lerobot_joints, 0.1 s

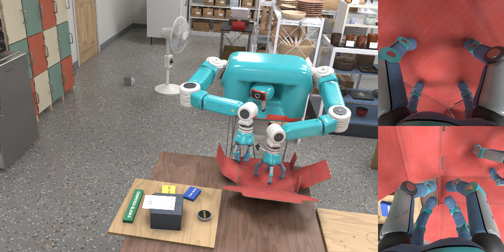R joints 79 34 -68 87 80 -91 23, 496 -98 120, 6 -1 -100, 70 71 3, 22, tips 0 -18 123, 18 0 123, 0 17 123, -18 0 123. L joints 75 22 -78 83 -104 81 -105, 450 35 15, 0 0 -100, -100 0 0, 90, tips 0 52 123, 53 0 123, 0 -52 123, -53 0 123. Torso joints 413. Base. Camera 1880 -166 940, -89 -11 -45, -14 99 4
{"right_j1.pos": 79.4, "right_j2.pos": 33.9, "right_j3.pos": -68.3, "right_j4.pos": 87.4, "right_j5.pos": 80.2, "right_j6.pos": -90.5, "right_j7.pos": 22.9, "right_grip.pos": 18, "right_thumb_x.pos": 0.0, "right_thumb_y.pos": -18.2, "right_thumb_z.pos": 123.0, "right_index_x.pos": 18.1, "right_index_y.pos": 0.0, "right_index_z.pos": 123.1, "right_middle_x.pos": 0.0, "right_middle_y.pos": 17.4, "right_middle_z.pos": 122.6, "right_ring_x.pos": -18.2, "right_ring_y.pos": 0.0, "right_ring_z.pos": 122.9, "left_j1.pos": 74.7, "left_j2.pos": 22.5, "left_j3.pos": -78.0, "left_j4.pos": 82.6, "left_j5.pos": -104.2, "left_j6.pos": 80.9, "left_j7.pos": -105.3, "left_grip.pos": 72, "left_thumb_x.pos": 0.0, "left_thumb_y.pos": 51.9, "left_thumb_z.pos": 123.0, "left_index_x.pos": 53.2, "left_index_y.pos": 0.0, "left_index_z.pos": 123.5, "left_middle_x.pos": 0.0, "left_middle_y.pos": -51.8, "left_middle_z.pos": 122.6, "left_ring_x.pos": -52.8, "left_ring_y.pos": 0.0, "left_ring_z.pos": 123.2, "t1.pos": 413.1, "forward.pos": 0.0, "left.pos": 0.0, "turn_left.pos": 0.0}

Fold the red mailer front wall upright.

{"right_j1.pos": 77.4, "right_j2.pos": 36.7, "right_j3.pos": -68.9, "right_j4.pos": 99.2, "right_j5.pos": 80.1, "right_j6.pos": -91.1, "right_j7.pos": 31.4, "right_grip.pos": 19, "right_thumb_x.pos": 0.0, "right_thumb_y.pos": -18.5, "right_thumb_z.pos": 123.0, "right_index_x.pos": 18.9, "right_index_y.pos": 0.0, "right_index_z.pos": 123.4, "right_middle_x.pos": 0.0, "right_middle_y.pos": 18.5, "right_middle_z.pos": 122.6, "right_ring_x.pos": -19.6, "right_ring_y.pos": 0.0, "right_ring_z.pos": 123.2, "left_j1.pos": 74.0, "left_j2.pos": 22.2, "left_j3.pos": -78.7, "left_j4.pos": 81.6, "left_j5.pos": -104.7, "left_j6.pos": 80.3, "left_j7.pos": -105.7, "left_grip.pos": 72, "left_thumb_x.pos": 0.0, "left_thumb_y.pos": 51.8, "left_thumb_z.pos": 123.0, "left_index_x.pos": 43.3, "left_index_y.pos": 0.0, "left_index_z.pos": 124.5, "left_middle_x.pos": 0.0, "left_middle_y.pos": -52.5, "left_middle_z.pos": 122.9, "left_ring_x.pos": -47.7, "left_ring_y.pos": 0.0, "left_ring_z.pos": 124.2, "t1.pos": 412.7, "forward.pos": 0.0, "left.pos": 0.0, "turn_left.pos": 0.0}
